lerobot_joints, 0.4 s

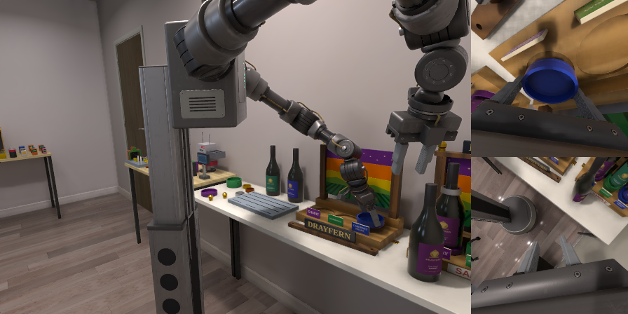R joints 111 48 -125 105 -53 22 -127, 506 -293 391, -4 34 -94, 99 10 0, 40. L joints 54 20 -90 63 -42 -38 122, 606 192 74, 38 4 -92, -10 99 1, 97. Torso joints 912. Base. Camera 215 -918 542, -12 97 -19, 99 11 -4
{"right_j1.pos": 111.4, "right_j2.pos": 47.9, "right_j3.pos": -124.8, "right_j4.pos": 105.1, "right_j5.pos": -52.5, "right_j6.pos": 21.6, "right_j7.pos": -127.1, "right_grip.pos": 37, "left_j1.pos": 54.3, "left_j2.pos": 19.9, "left_j3.pos": -89.7, "left_j4.pos": 63.1, "left_j5.pos": -42.1, "left_j6.pos": -37.9, "left_j7.pos": 122.4, "left_grip.pos": 89, "t1.pos": 912.0, "forward.pos": 0.0, "left.pos": 0.0, "turn_left.pos": 0.0}

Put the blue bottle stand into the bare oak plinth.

{"right_j1.pos": 111.4, "right_j2.pos": 48.0, "right_j3.pos": -124.8, "right_j4.pos": 105.2, "right_j5.pos": -52.5, "right_j6.pos": 21.5, "right_j7.pos": -127.1, "right_grip.pos": 37, "left_j1.pos": 53.8, "left_j2.pos": 19.6, "left_j3.pos": -90.0, "left_j4.pos": 62.2, "left_j5.pos": -40.9, "left_j6.pos": -37.5, "left_j7.pos": 121.5, "left_grip.pos": 84, "t1.pos": 912.0, "forward.pos": 0.0, "left.pos": 0.0, "turn_left.pos": 0.0}
